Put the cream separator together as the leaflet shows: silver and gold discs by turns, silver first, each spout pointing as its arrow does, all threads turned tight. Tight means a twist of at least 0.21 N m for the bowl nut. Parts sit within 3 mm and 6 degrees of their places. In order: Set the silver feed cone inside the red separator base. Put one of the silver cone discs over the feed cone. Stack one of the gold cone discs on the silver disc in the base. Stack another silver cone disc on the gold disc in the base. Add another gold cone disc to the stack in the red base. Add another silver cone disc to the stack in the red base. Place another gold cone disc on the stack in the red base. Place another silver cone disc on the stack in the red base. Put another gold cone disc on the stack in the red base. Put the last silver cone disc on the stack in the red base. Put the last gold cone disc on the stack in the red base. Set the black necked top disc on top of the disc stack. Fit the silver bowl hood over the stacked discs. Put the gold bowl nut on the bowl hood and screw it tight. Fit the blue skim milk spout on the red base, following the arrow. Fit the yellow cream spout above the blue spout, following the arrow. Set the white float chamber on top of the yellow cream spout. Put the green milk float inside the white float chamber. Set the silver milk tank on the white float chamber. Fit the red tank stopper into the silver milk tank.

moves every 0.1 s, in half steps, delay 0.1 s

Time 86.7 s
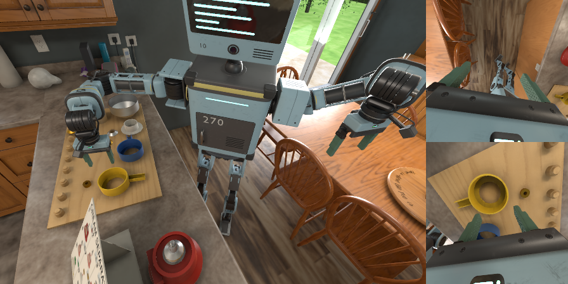C544 R399663377500600499403500475071e384613455 L613605351500600500404500473110e661573405

R402512589501520502500
R402512589501520502500e518492579
R403512588500518500500e519496569
R403512588500518500500e519496560
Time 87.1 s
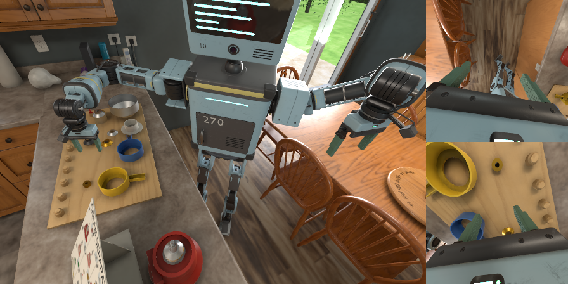C544 R376666400500600500400500492071e387610475 L613605351500600500404500473110e661573405

R402512589500518500500e518494549
R402514589500516500500e516496539
R404514590503516501500e511498526
R403510588501516502500e510496520
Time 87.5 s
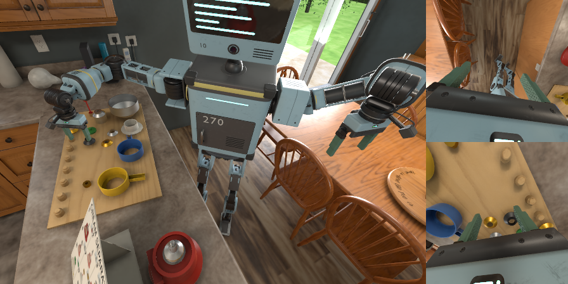C544 R355669420501600500400501505071e391609486 L613605351500600500404500473110e661573405

R403514588501514502500e504500507
R403514588501514502500e498504496
R403516588501512502500e493506486
R408524583501510502500
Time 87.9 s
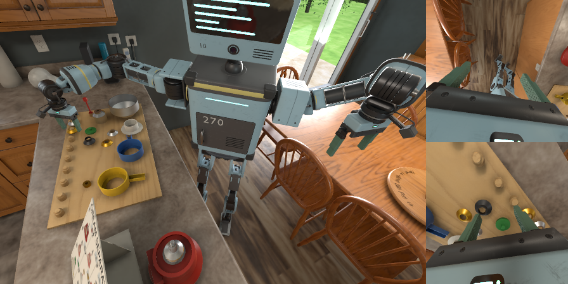C544 R337671437501600500401501515071e392609488 L613605351500600500404500473110e661573405

R419532571499508503500
R436542555501506502500
R464542530
R486534507
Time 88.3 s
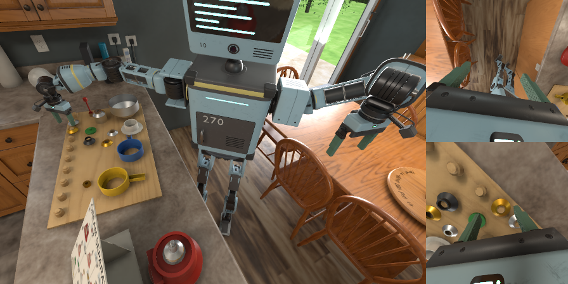C544 R317678456501600500403501523071e389611480 L613605351500600500404500473110e661572405

R496520500
R499510498
hold
hold
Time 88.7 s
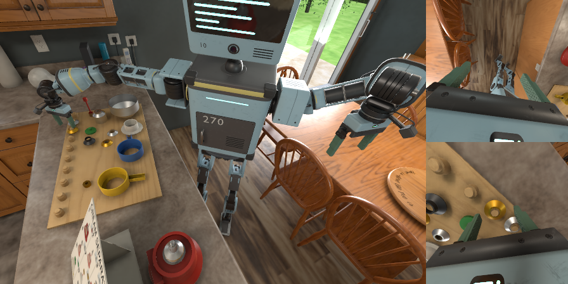C544 R316683457500600500403500523071e388613477 L613605351500600500404500473110e661572406

hold
hold
R507512505
R513524512
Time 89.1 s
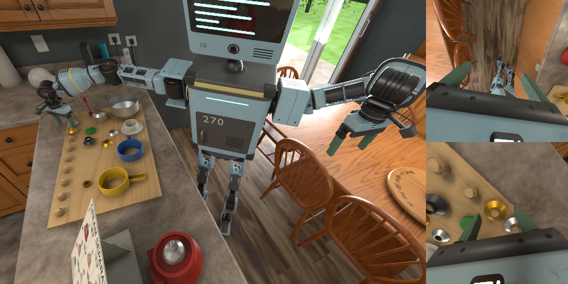C544 R316684457500600500403500523071e388613477 L613605351500600500404500473110e661572405

R512530510
R505530506
R503528501
R500522500
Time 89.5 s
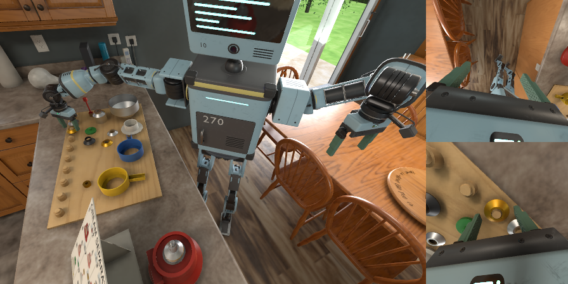C544 R318690459500600500403500523071e388613479 L613605351500600500404500473110e661572406

R500512500
hold
hold
hold
hold
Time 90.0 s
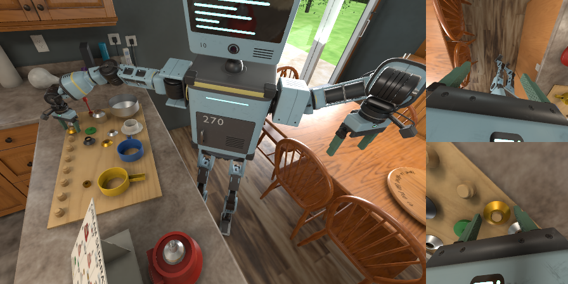C544 R318693459500600500403500523071e388613478 L613605351500600500404500473110e661572406

R500500500501500502481
hold
hold
hold
R500488500
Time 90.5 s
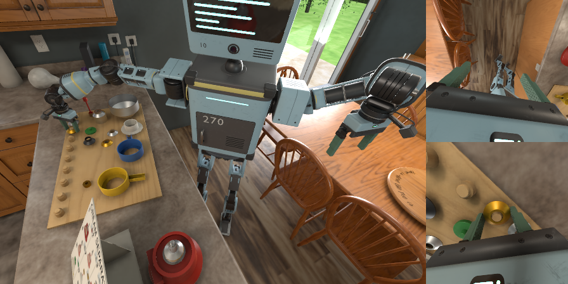C544 R318693459499600500403499523057e388613478 L613605351500600500404500473110e661572406

R500470500499500498495
R508452494e507498523
R521440480499498498500e513492534
R543440460500494500500
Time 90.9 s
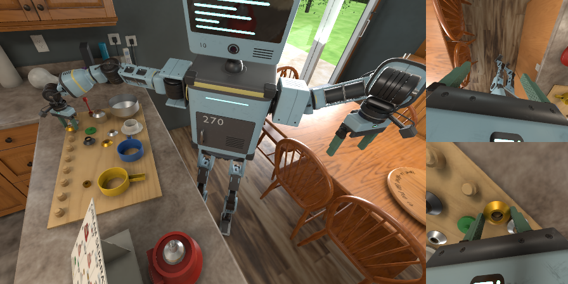C544 R318687459500600500403500523057e389612481 L613605351500600500404500473110e661572405

R568448436500488500500
R587460420500484500500
R594470411499480498500
R596478410501478497500e504500507
